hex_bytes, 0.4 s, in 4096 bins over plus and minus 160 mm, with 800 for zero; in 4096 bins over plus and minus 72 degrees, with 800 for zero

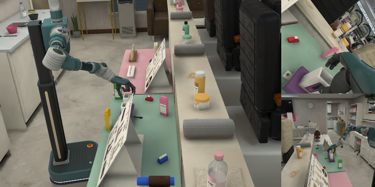R -131 885 1719, 21 96 -20, 98 -20 4, 53, tips 15 14 125, 24 82 125, 6 82 125, -10 40 66, -21 39 59. Base. Camera 1812, -2 45 89, 100 5 0

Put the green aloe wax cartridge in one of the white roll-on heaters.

7B18795727FB8357296BD7FD8208018007F58008067E980080E7FF7FE800800800800800800
